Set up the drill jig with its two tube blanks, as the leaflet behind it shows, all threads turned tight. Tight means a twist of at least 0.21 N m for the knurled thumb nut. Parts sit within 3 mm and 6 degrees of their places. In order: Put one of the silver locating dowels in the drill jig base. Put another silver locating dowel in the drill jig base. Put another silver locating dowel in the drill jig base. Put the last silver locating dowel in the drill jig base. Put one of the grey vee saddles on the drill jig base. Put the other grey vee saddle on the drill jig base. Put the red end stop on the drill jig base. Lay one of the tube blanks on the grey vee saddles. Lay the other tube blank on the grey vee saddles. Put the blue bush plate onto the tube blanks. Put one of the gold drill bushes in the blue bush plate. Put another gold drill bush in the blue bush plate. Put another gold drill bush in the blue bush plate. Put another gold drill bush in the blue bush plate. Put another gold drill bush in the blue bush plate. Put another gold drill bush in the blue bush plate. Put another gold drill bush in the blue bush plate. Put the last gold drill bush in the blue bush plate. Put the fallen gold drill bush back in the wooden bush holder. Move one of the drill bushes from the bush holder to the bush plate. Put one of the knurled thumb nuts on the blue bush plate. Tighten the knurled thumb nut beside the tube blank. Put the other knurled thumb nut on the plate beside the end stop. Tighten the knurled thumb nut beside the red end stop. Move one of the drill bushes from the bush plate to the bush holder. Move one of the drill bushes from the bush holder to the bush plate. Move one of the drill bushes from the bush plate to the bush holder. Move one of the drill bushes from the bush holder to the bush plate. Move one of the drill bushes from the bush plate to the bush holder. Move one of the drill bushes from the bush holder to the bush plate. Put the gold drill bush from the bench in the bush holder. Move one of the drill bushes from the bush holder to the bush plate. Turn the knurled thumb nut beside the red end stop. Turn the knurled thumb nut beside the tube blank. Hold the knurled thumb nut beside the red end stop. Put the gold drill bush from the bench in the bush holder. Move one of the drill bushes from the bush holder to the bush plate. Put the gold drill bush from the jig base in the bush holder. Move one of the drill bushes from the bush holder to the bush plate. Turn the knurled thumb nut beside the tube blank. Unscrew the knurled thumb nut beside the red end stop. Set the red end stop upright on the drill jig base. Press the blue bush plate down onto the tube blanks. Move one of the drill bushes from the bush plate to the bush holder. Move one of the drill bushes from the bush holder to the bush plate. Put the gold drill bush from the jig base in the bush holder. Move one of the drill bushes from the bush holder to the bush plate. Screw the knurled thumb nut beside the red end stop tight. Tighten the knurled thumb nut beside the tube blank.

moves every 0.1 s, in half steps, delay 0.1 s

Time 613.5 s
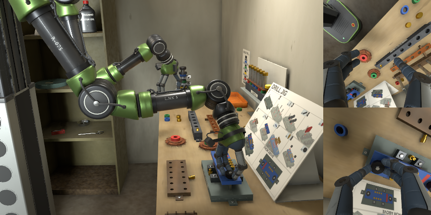C517 R547613449500600500454500589020t500481644i512518646m488518646e453553456 L508583584500600500575500566078t500548646i512453647m488453647e416563564

R497498499498578501500
R497498499498578501500
R497498499498578501500
R497498499500580500500
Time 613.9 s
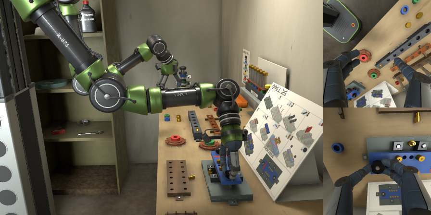C517 R547613449500600500499500600020t500481644i512518646m488518646e461549458 L508583584500600500575500566078t500548646i512453647m488453647e416563564

R497498499500580500500
R497498499500578500500
R497498499500572500500
R497496499500564500500
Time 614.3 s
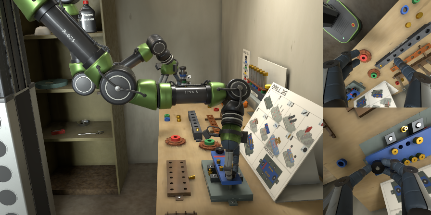C517 R547613449500600500540500592020t500481644i512518646m488518646e468544457 L508583584500600500575500566078t500548646i512453647m488453647e416563564

R496496497500546500500
hold
hold
hold
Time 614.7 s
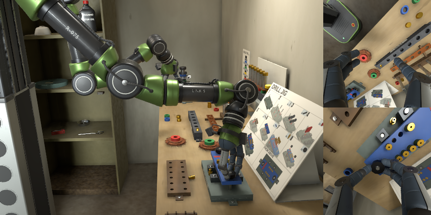C517 R547613449500600500564500577020t500481644i512518646m488518646e473540457 L508584585500600500575500566078t500548646i512453647m488453647e416563564

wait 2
Rt500515494i500487495m500488496
Rt500503499i500497499m500498499
R497498499t500499500i500501500m500501500
Rt500497500i500502500m500502500
Rt500497500i500502500m500502500
Rt500494500i500506500m500506500
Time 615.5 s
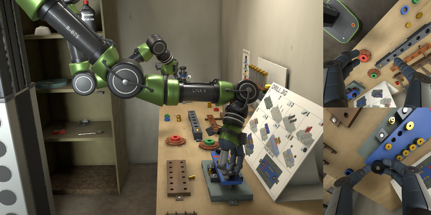C517 R546613449500600500565500576025t500479644i512521646m488521646e473540457 L508583585500600500575500566078t500548646i512453647m488453647e416563564

Rt500494501i500508500m500508500
Rt500495501
Ri500503500m500503500
hold
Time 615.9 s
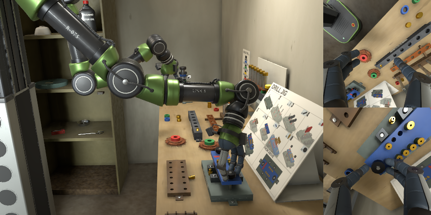C517 R546613449500600500565500576037t500473645i512527646m488527646e473540457 L508583584500600500575500566078t500548646i512453647m488453647e416563564

Rt500499500
hold
R499496498500496500500
R502490499499482498500
R504480500499462498500
R500470500499440498500
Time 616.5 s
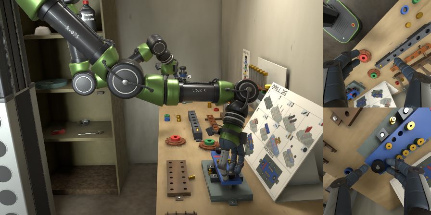C517 R547613449500600500562500579041t500471645i512529646m488529646e473540457 L508583584500600500575500566078t500548646i512453647m488453647e416563564

R496462500500424500500
R493468499498414501500
R496480500498410501500
R497502499498410501500
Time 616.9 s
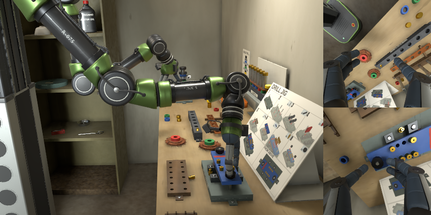C517 R547608449501600500527500596041t500471645i512529646m488529646e466545457 L508583584500600500575500566078t500548646i512453647m488453647e416563564

R499518498498414501500
R497528499500424500500
R497528499500436500500
R497522499500450500500
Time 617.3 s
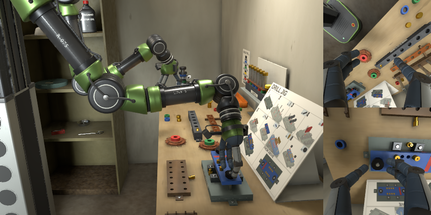C517 R547610449500600500487500599041t500471645i512529646m488529646e459550457 L508583584500600500575500566078t500548646i512453647m488453647e416563564

R497516499499464498500
hold
hold
hold
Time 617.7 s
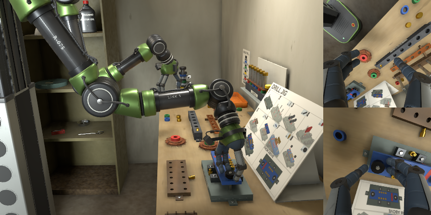C517 R547613449500600500464500593041t500471645i512529646m488529646e455552457 L508583584500600500575500566078t500548646i512453647m488453647e416563564

hold
Rt500502500i500498500m500498500
Rt500505500i500496500m500496500
Ri500496500m500496500
Rt500505500i500496500m500496500
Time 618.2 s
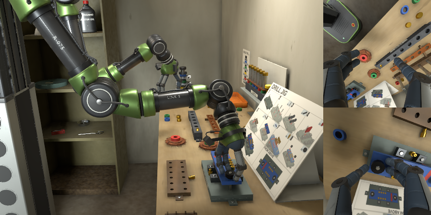C517 R547613449500600500464500593035t500474645i512526646m488526646e454553457 L508583584500600500575500566078t500548646i512453647m488453647e416563564

Rt500504500i500496500m500496500
Rt500504500i500496500m500496500
Rt500504500i500496500m500496500
Rt500499500i500496500m500496500
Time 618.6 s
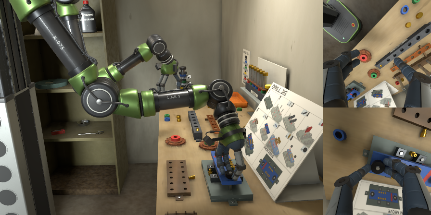C517 R547613449500600500464500593026t500478645i512522646m488522646e454553457 L508583584500600500575500566078t500548646i512453647m488453647e416563564

Rt500499500i500496500m500501500
Ri500496500m500501500
Rt500509497i500495498m500494498
Rt500518494i500488496m500486496
Rt500515495i500490496m500489497
Ri500490496m500489497
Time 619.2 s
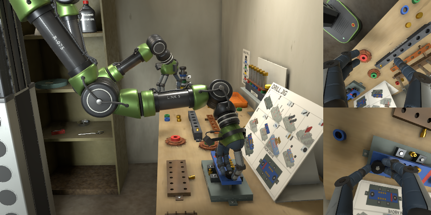C517 R547613449500600500464500593022t500480645i512518646m488520646e454553457 L508583584500600500575500566078t500548646i512453647m488453647e416563564

Rt500516493i500487495m500486495
Rt500517493i500486495m500485495
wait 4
R498496501
hold
hold
R498496501500514500500
R498496501500532500500
R498496501500552500500
R498496501500566500500t500518493i500486495m500484495
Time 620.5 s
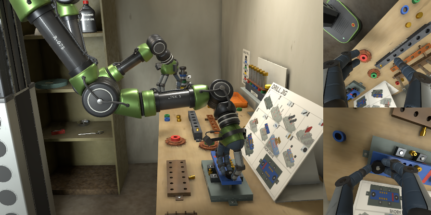C517 R547613449500600500469500595021t500481645i512518646m488520646e455552457 L508583584500600500575500566078t500548646i512453647m488453647e416563564

R498496501500574500500t500521491i500484494m500482494
R498496501500578500500t500523489i500482493m500480492
R498496501500578500500t500525488i500481492m500479491
R498496501500580500500
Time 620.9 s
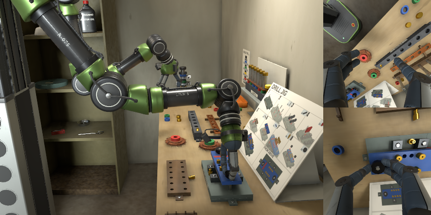C517 R547613449500600500505500600021t500481644i512517646m488520646e461548458 L508583584500600500575500566078t500548646i512453647m488453647e416563564

R498496501500580500500m500479492
R498496501500578500500
R497496499500564500500
R500496500500548500500
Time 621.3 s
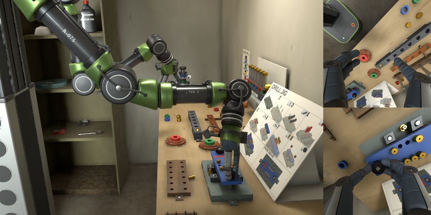C517 R546613449500600500544500590020t500481644i512516646m488520646e469543457 L508583584500600500575500566078t500548646i512453647m488453647e416563564

R500498500500488500500i500484493
hold
hold
hold
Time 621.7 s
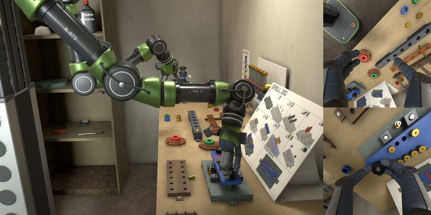C517 R546613449500600500551500586020t500481644i512516645m488520646e470542457 L508583584500600500575500566078t500548646i512453647m488453647e416563564

hold
Rt500516494i500489496m500485495
Rt500504499i500497499m500496499
Rt500499500i500501500m500501500
Rt500498500i500502500m500502500
Rt500497500i500504500m500503500
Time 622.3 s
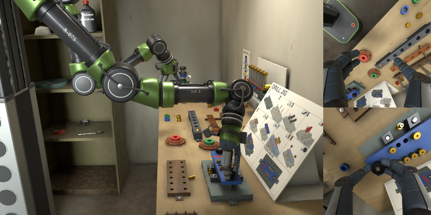C517 R546613449500600500547500588023t500479645i512517646m488522646e469543457 L508583585500600500575500566078t500548646i512453647m488453647e416563564

Rt500495500i500507500m500505500
Rt500491500i500512500m500508500
Rm500506500
Ri500506500m500503500
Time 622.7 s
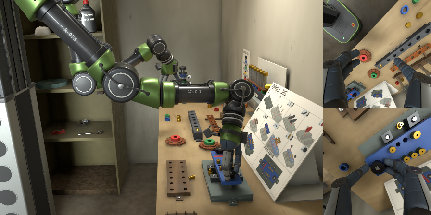C517 R547613449500600500547500588038t500472645i512527646m488528647e470543457 L508584584500600500575500566078t500548646i512453647m488453647e416563564

Ri500502501
Rt500500501
hold
R497494499i500499500
R497476499499498498500
R500460504499488498500
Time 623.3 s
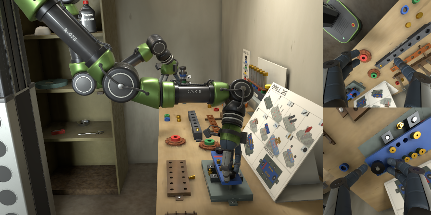C517 R546613449500600500547500588044t500469646i512530647m488530647e469543457 L508583584500600500575500566078t500548646i512453647m488453647e416563564

R499452516500466500500
R496454533500444500500
R496462548500424500500
R497472559500414500500
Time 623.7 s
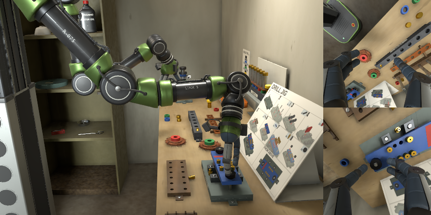C517 R547607451500600500535500594043t500469646i512530647m488530647e466545458 L508583584500600500575500566078t500548646i512453647m488453647e416563564

R498480567498408501500
R499486569498408501500
R500490571498408501500
R500492571499408498500
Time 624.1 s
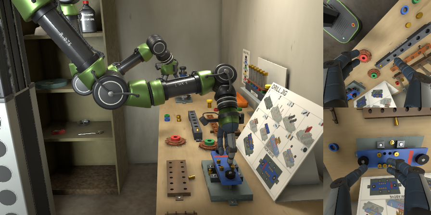C517 R547604461500600500489500599043t500469646i512530647m488530647e460549462 L508583585500600500575500566078t500548646i512453647m488453647e416563564

R498496572499406498500
R498498572501406497500
R498500572500406500500
R500502571500408500500
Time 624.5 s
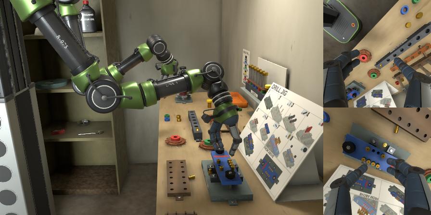C517 R547603470500600500449500586043t500469646i512530647m488530647e453552464 L508584585500600500575500566078t500548646i512453647m488453647e416563564

R500506571500408500500
R501508568502408499500
R500514566502410499500
R499520558501416497500
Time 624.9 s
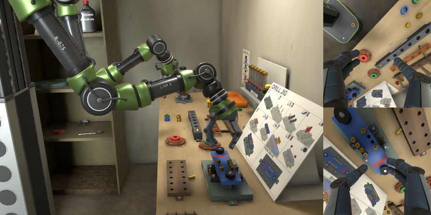C517 R547604483500600499411500545043t500469646i512530647m488530647e450554465 L508584585500600500575500566078t500548646i512453647m488453647e416563564

R499528545501428497500
R499534531501442497500
R500540518502464499500
R499538507
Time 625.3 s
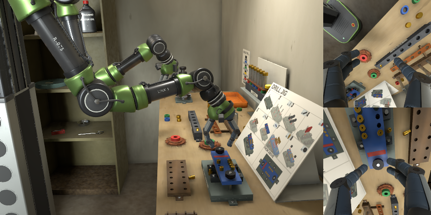C517 R548607490500600499400500510043t500469646i512530647m488530647e448555465 L508583585500600500575500566078t500548646i512453647m488453647e416563564

R498526501
R497514499500498500500
hold
hold
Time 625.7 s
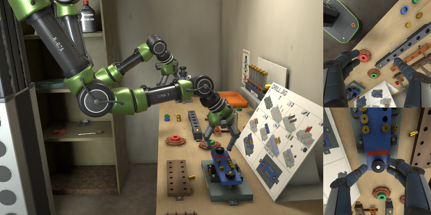C517 R548613492500600500400500498043t500469646i512530647m488530647e448555464 L508584585500600500575500566078t500548646i512453647m488453647e416563564

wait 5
R498498496
hold
hold
hold
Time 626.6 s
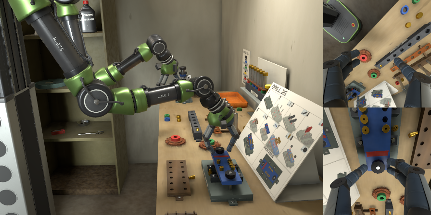C517 R548613492500600500400500498043t500469646i512530647m488530647e448555464 L508583585500600500575500566078t500548646i512453647m488453647e416563564

Rt500502500i500498500m500499500
Rt500506500i500495500m500495500
Ri500495500
Rt500506500i500495500m500495500
Rt500506500i500495500m500495500
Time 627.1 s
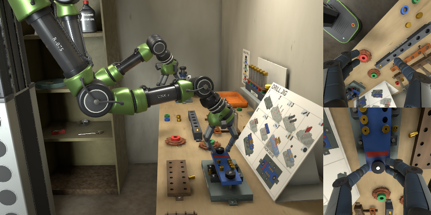C517 R548613492500600500400500498034t500475646i512525647m488525646e447555464 L508583585500600500575500566078t500548646i512453647m488453647e416563564

Rt500506500i500495500m500495500
Rt500506500i500495500m500495500
Rt500501500i500495500m500499500
Rt500503499i500498500m500498500
Rt500514495i500491497m500490497
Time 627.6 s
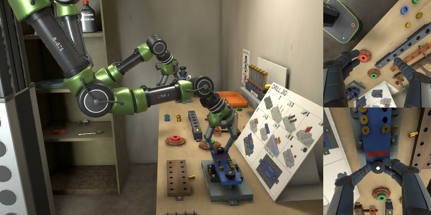C517 R548613492500600500400500498024t500480646i512520647m488522647e447555464 L508583585500600500575500566078t500548646i512453647m488453647e416563564

Rt500524489i500483493m500482493
Rt500528485i500479491m500478491
Rm500479492
Rt500526487i500479492
Rm500479492
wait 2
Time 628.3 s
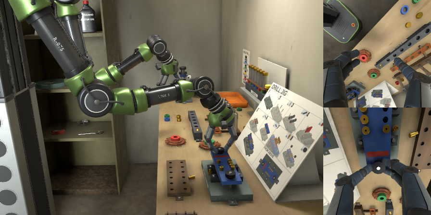C517 R548613492500600500400500498020t500482645i512519646m488520646e448555464 L508584585500600500575500566078t500548646i512453647m488453647e416563564

R496498500500508500500
R496498500502516499500
R496498500502522499500
R496498500501524497500
R496498500499526498500
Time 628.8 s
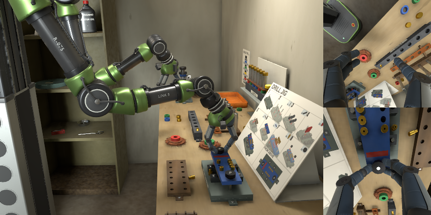C517 R548613492500600500400500503020t500482645i512519646m488520646e448555465 L508584585500600500575500566078t500548646i512453647m488453647e416563564

R496498500499526498500
R496498500500524500500
R496498502500518500500
R497498499500498500500
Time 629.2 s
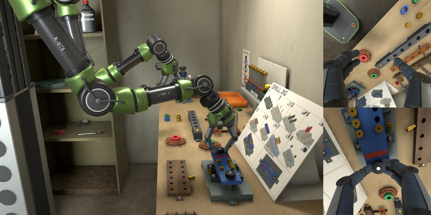C517 R548613491501600500401501514020t500482645i512519646m488520646e448554465 L508584585500600500575500566078t500548646i512453647m488453647e416563564

hold
hold
hold
hold
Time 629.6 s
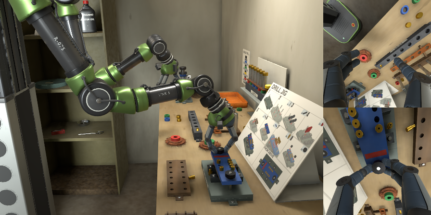C517 R548613491500600500401500514020t500483645i512519646m488520646e448554465 L508584585500600500575500566078t500548646i512453647m488453647e416563564

Rt500520491i500484494m500484494
Rt500507498i500494499m500494499
Rt500499500i500501500m500501500
Rt500498500i500502500m500502500
Rt500498500i500503500m500503500
Rt500497500i500504500m500504500
Rt500490500i500510500m500510500
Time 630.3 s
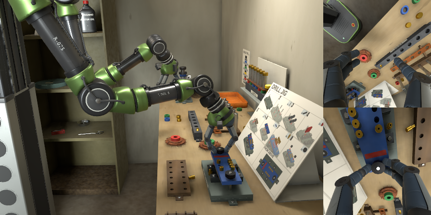C517 R548613491500600500401500514026t500479645i512521647m488523646e448554465 L508583585500600500575500566078t500548646i512453647m488453647e416563564

Rm500507500
Ri500505500m500504500
hold
hold
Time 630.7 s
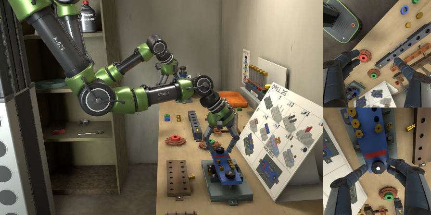C517 R548613491500600500401500515043t500470645i512530647m488530647e448554465 L508584585500600500575500566078t500548646i512453647m488453647e416563564

hold
R497496499
R497488499
R497478499
R497474499
R497474499
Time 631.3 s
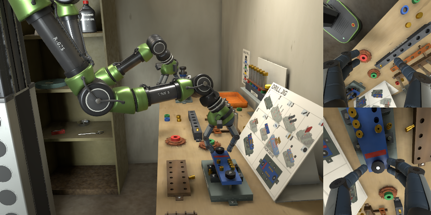C517 R548612491501600500401501515044t500469645i512530647m488530647e448555465 L508584585500600500575500566078t500548646i512453647m488453647e416563564

R497482499
R500488500
hold
hold
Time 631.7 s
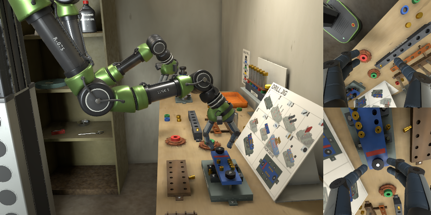C517 R548609491501600500401501515044t500469645i512530647m488530647e448555465 L508583585500600500575500566078t500548646i512453647m488453647e416563564

R497498499
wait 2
Rt500493502i500506502m500506502
Rt500479504i500521503m500520503
Rt500466502i500530502m500534502
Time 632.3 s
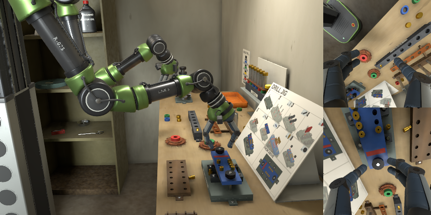C517 R548609491501600500401501515051t500465647i512533648m488534648e448554465 L508583585500600500575500566078t500548646i512453647m488453647e416563564

Rt500466499i500536498m500534499
Rt500476496m500525496
Ri500514497
Rm500505498
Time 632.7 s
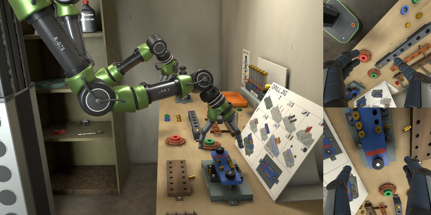C517 R548609491500600500401501515126t500428647i512571648m488571648e448554465 L508584585500600500575500566078t500548646i512453647m488453647e416563564

hold
R496498497500502500500t500504500i500497500m500496500
R487492491500516500500t500512500i500489500m500488500
R474484483500532500500t500512500i500489500m500488500
R454476473500554500500t500511499i500490499m500489499
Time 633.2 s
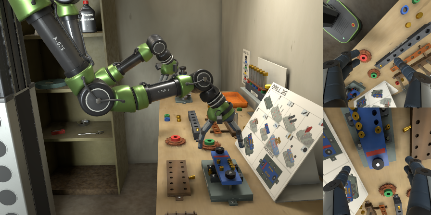C517 R547609491500600500401500516120t500431646i512568647m488568647e448555465 L508584585500600500575500566078t500548646i512453647m488453647e416563564

R439472465500572500500t500511499i500490499m500489499
R429476456500586500500t500512500i500489500m500489500
R424484452500592500500t500513500i500488500m500487500
R424502452500594500500t500513495i500488498m500487495
